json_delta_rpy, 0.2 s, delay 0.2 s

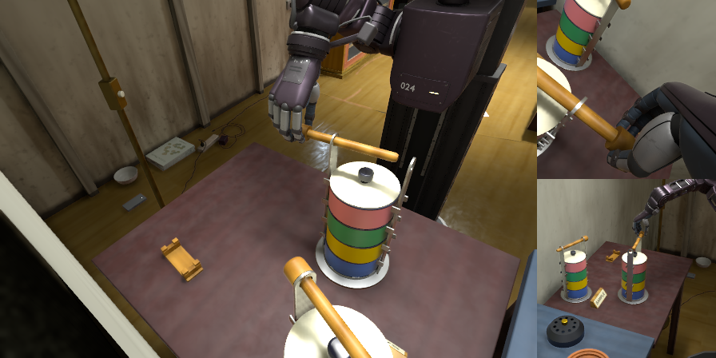R 520 -68 275, -13 0 -99, 99 9 -13, 20, tips 12 22 105, 18 55 105, 3 55 106, -10 50 102, -23 52 92. Base. Camera 882 184 564, -54 -51 -67, -64 77 -7

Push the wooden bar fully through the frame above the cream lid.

{"arm": {"position": {"x": -1.5, "y": 2.6, "z": -0.4}, "rotation": {"roll": 0.7, "pitch": -11.1, "yaw": -0.3}, "grip": 0.06}}
